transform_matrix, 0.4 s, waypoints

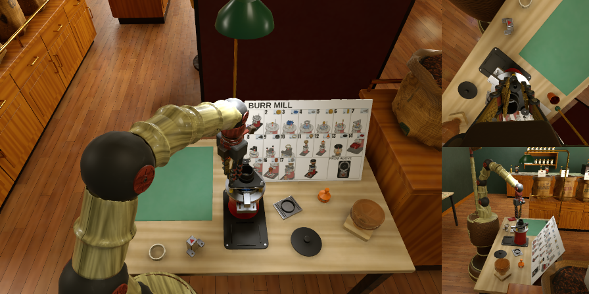R 294 -428 267, 1 1 -100, 97 25 1, 26. Base. Camera -230 -119 1084, 59 -31 -75, -47 -88 -1
matrix: -0.252 0.968 0.005 0.294 0.968 0.252 0.005 -0.428 0.004 0.007 -1.000 0.267; gripper: 0.026
base: 0.000 0.000 0.000

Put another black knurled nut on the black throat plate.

matrix: -0.299 0.954 -0.004 0.288 0.954 0.299 0.005 -0.430 0.006 -0.003 -1.000 0.257; gripper: 0.015
